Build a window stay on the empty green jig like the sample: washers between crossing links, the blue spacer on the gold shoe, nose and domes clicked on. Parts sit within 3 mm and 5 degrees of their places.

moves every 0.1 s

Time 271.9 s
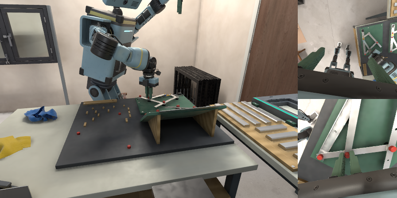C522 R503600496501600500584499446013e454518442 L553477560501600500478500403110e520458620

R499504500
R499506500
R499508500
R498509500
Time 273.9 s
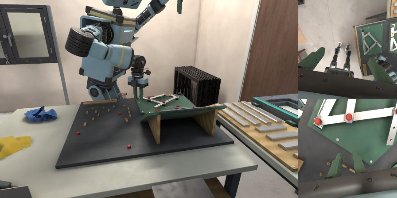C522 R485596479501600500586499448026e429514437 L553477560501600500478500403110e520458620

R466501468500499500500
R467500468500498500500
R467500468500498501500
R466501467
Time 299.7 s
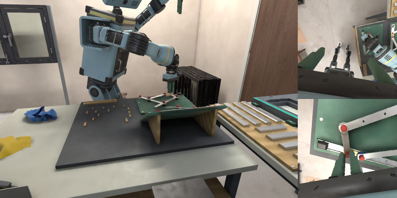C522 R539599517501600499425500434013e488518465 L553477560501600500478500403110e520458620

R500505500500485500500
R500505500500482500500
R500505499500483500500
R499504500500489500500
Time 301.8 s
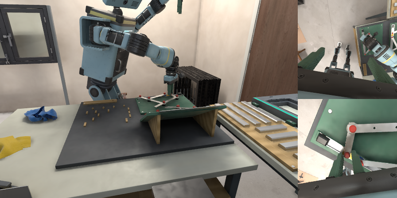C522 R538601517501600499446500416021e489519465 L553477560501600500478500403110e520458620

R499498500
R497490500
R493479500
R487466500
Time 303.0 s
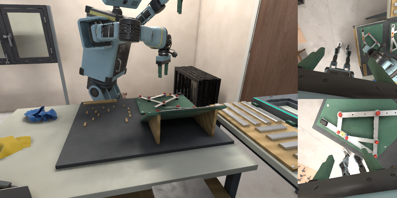C522 R526571518501600500446500416070e480503456 L553477560501600500478500403110e520458620

hold
hold
hold
hold
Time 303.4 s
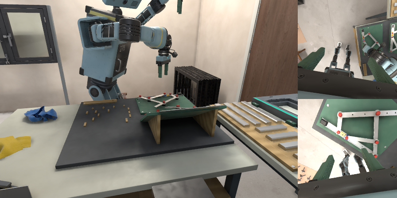C522 R526571518501600500446500416070e480503456 L553477560501600500478500403110e520458620

hold
hold
hold
hold
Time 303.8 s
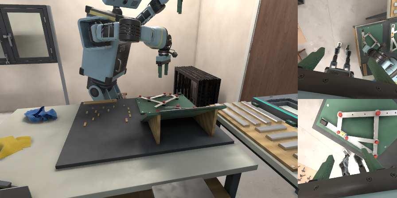C522 R526571518501600500446500416070e480503456 L553477560501600500478500403110e520458620

done
